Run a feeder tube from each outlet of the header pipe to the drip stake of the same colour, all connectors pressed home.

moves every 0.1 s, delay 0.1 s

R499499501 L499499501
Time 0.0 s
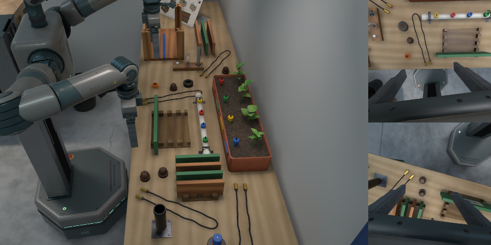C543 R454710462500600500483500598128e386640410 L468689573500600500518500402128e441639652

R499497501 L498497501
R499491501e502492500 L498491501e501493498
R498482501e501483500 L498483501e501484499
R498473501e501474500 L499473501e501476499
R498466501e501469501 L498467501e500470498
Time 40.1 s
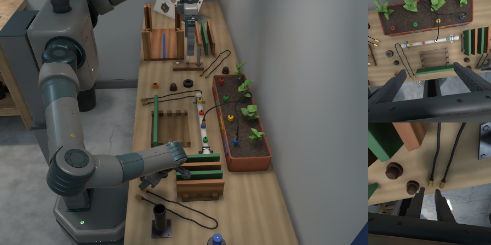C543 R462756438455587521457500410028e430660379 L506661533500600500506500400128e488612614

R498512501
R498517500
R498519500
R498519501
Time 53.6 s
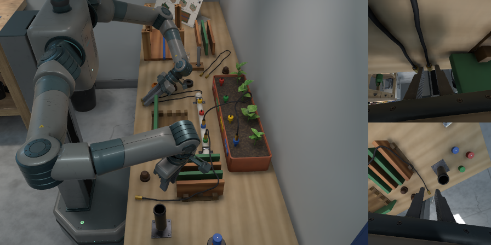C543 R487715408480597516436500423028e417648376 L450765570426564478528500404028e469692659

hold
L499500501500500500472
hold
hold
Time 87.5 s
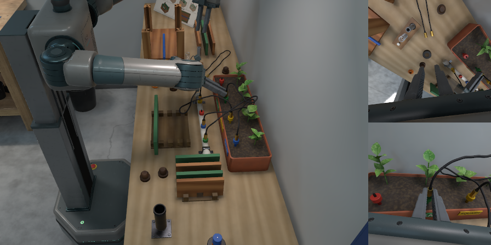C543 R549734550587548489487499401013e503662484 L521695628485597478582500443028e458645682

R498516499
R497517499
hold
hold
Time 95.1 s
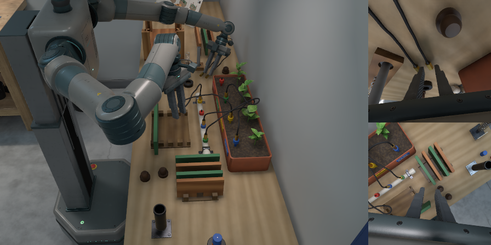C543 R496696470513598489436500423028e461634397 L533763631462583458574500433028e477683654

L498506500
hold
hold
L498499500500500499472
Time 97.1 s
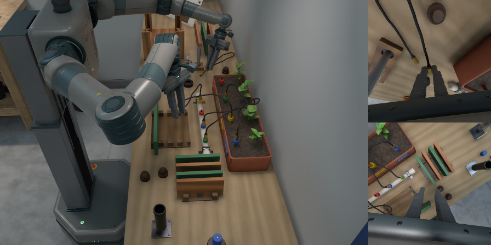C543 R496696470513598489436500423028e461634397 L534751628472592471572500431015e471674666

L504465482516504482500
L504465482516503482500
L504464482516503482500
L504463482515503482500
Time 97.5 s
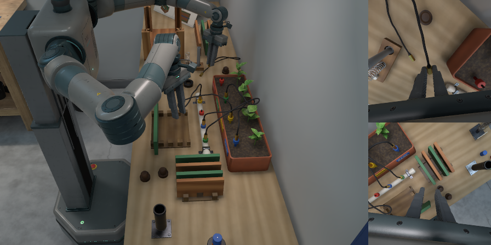C543 R496696470513598489436500423028e461634397 L536738622493599492569499428015e468662672

L504463482515504482500
L505464482516504482500
L505465481516504481500
L507469479516504481500
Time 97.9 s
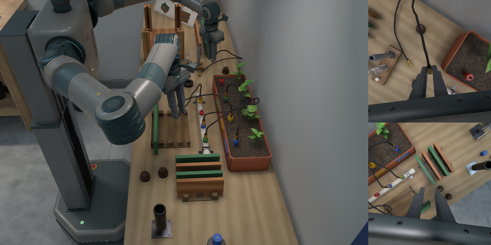C543 R496696470513598489436500423028e461634397 L538727616514599509566498425015e469655671

L507475476516503481500
L508483472515503481500
L509489468515504480500
L510494465515504480500
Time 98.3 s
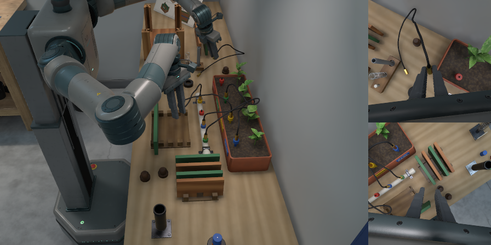C543 R496696470513598489436500423028e461634397 L541721608534591525563498422015e475651665

L510497464515504480500
L510499463515504480500
L510501463514504480500e526507453
L510505465513504480500e525503450
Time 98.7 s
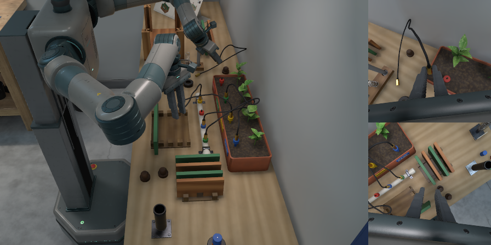C543 R496696470513598489436500423028e461634397 L544720598552578536559498419015e482652655

L509510469512504482500e523499448
L506515475510503485500e519498452
L504517481508502488500e516497458
L502517489e510501470
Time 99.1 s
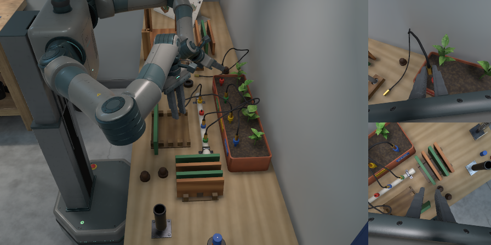C543 R496696470513598489436500423028e461634397 L547725587568559543555498417015e490652636

L501516495503501496500
L500511499
hold
hold
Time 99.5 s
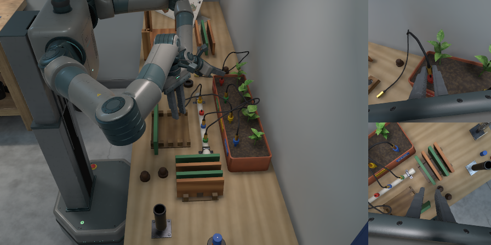C543 R496696470513598489436500423028e461634397 L548729585570556544554498416015e492654631

hold
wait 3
L499500502
hold
hold
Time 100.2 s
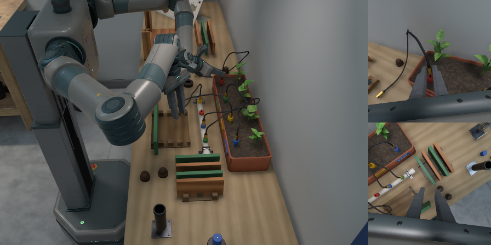C543 R496696470513598489436500423028e461634397 L548729585570556544554498416015e492654631

L499501502500500499500
L499503502
L499507502
L499509501500500499500
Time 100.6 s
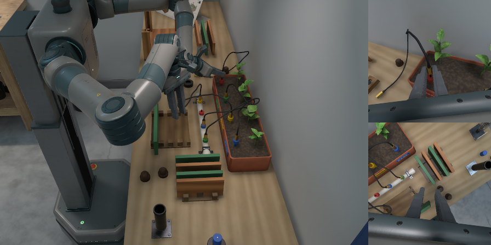C543 R496696470513598489436500423028e461634397 L548730586570556544554498416015e492654631

L498510501
L498510501
L498510501
L498510500
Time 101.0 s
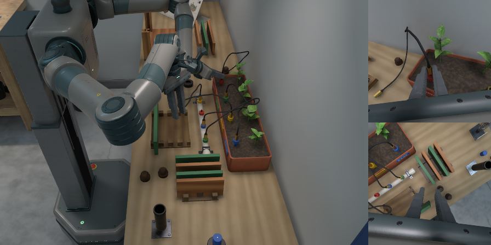C543 R496696470513598489436500423028e461634397 L548733586571555544554497416015e492657631

L498512500
L497514501
L497515501
L497516500
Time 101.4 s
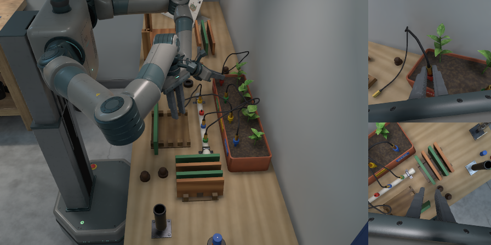C543 R496696470513598489436500423028e461634397 L548734586572553545555497416015e492659630

hold
L497512500
hold
hold
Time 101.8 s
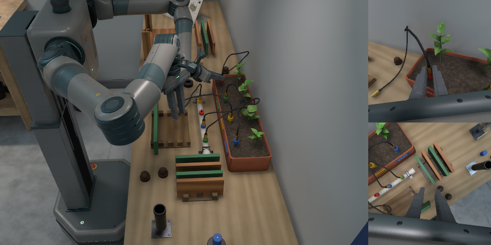C543 R496696470513598489436500423028e461635397 L548736586572552545555497416015e492659629

L497507501
L498504501
L499500502
L499497502
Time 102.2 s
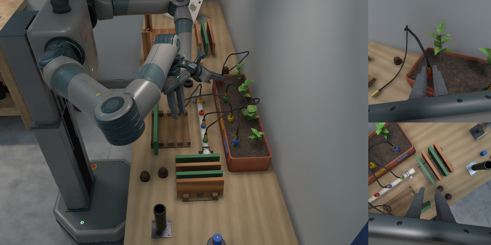C543 R496696470513598489436500423028e461635397 L548736586572553545555497416015e492659629

L499496502
hold
hold
L499496502500500499513
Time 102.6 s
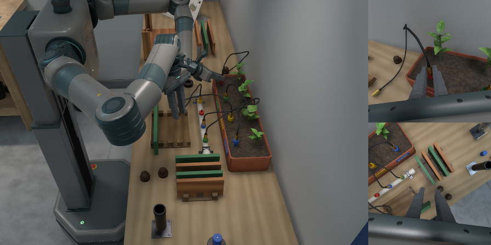C543 R496696470513598489436500423028e461635397 L548736586571555544554498416015e492658630

hold
hold
hold
hold
hold
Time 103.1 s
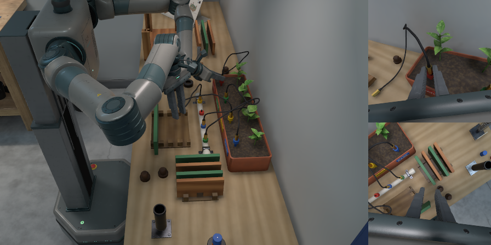C543 R496696470513598489436500423028e461634397 L548735586571555544554497416028e492658631

hold
hold
hold
L494496497
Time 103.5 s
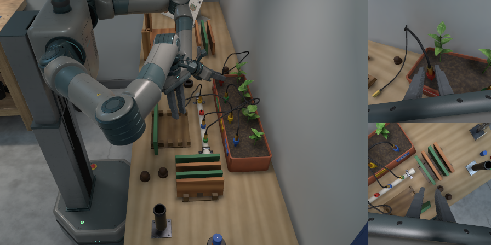C543 R496696470513598489436500423028e461634397 L548735586571555544554497416028e492658631

L488491494
Re502501501 L480483491500498500500e504483487
Re502502501 L475475490500496501500e505473483
Re501498501 L472466493500492501500e505460478
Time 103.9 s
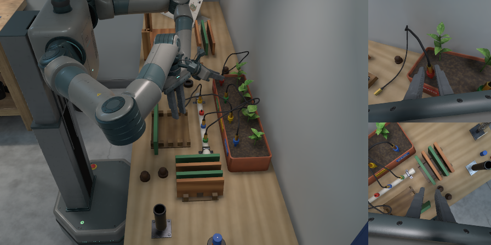C543 R496696470513598489436500423028e461634397 L544732584571555545555497416028e493654628

L471460498499488502500e503451476
L473453506499483502500e500437474
L475449513498479502500e495427474
L477445518498476502500e491428478
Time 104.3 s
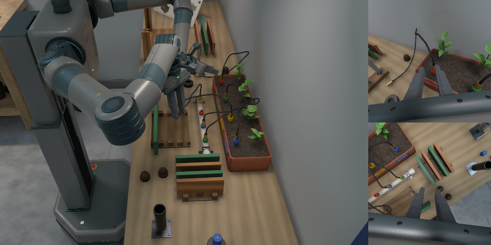C543 R496696470513598489436500423028e461634397 L537722583565556551563497422028e494642622

L478445521498474503500e487432482
L478444521497473503500e484440489
L478444520497473503500e481442491
L478444519497474502500e480448494
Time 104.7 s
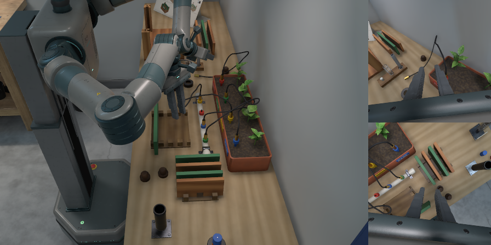C543 R496696470513598489436500423028e461634397 L530704588548559565581498442028e490619616

L478445519497474502500e477447493
L478445518497474501500e478454497
L478445518497474501500e476456498
L478447519497474501500e476460500
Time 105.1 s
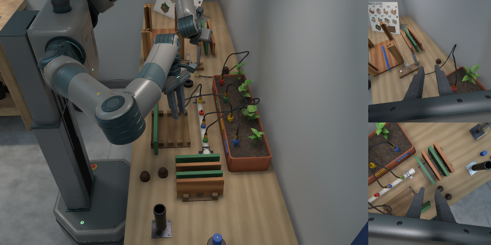C543 R496696470513598489436500423028e461634397 L523685595524563574596498471028e481598615

L478451522496474501500e477467505
L479460527496474501500
L480471531496474500500
L483489535497475500500
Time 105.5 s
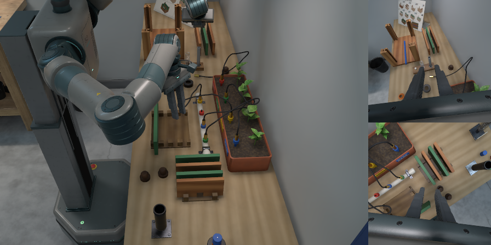C543 R496696470513598489436500423028e461634397 L516670602502566575600498499028e474589619

L486507536497475500500
L491526532497475500500
L495540528497474500500
L499550523497474499500e520537514
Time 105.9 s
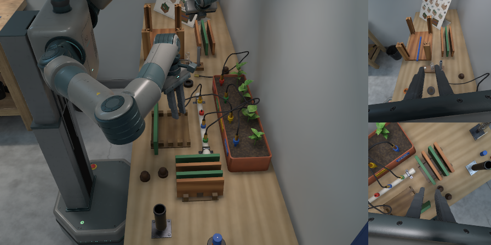C543 R496696470513598489436500423028e461634397 L512671611484569571597499524028e474591625

L501555520497475499500e521541513
L502557519497475498500e520546516
L502558518497475498500
L503558518497475498500
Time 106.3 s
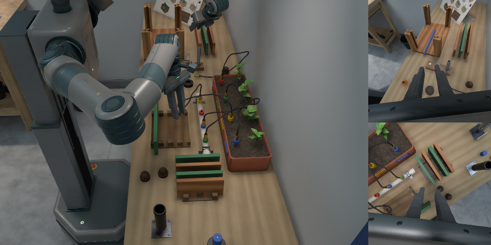C543 R496696470513598489436500423028e461634397 L513687618465571561586499551028e480603630

L503558517497475498500
L503558517497475497500
L504557517498475497500
L504557516498475497500
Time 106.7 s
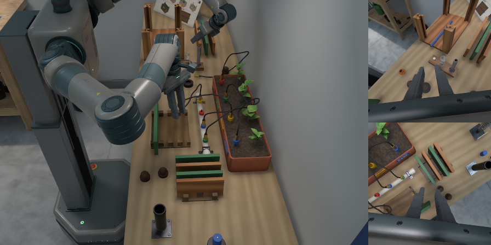C543 R496696470513598489436500423028e461634397 L514706623451573547569500573028e485619636

L505557516498475497500e506553516
L505558516498475496500e504556518
L505558516498475496500e502555516
L505558515498476496500
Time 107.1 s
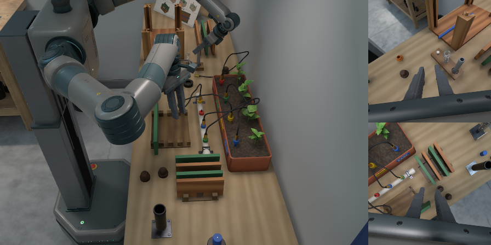C543 R496696470513598489436500423028e461634397 L516725628442576530545500589028e487634642

L505557513499478497500e500555508
L504554511499483497500e500553504
L503549509500487498500
L501539506500492498500
